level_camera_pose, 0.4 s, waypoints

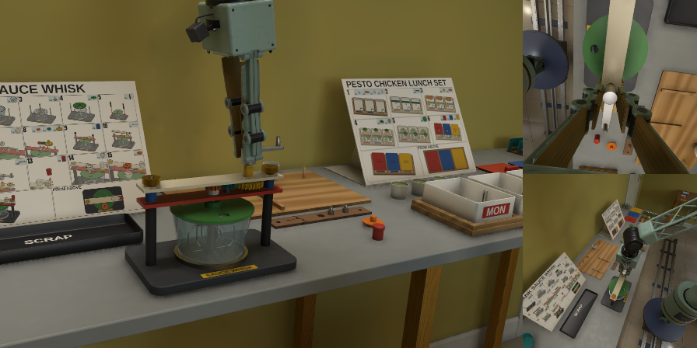R -11 231 969, 14 99 7, -47 0 88, 25. Base. Camera 1303, 2 28 96, 100 -6 0
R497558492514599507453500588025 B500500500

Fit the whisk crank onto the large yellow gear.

R498561493514599508453500588000
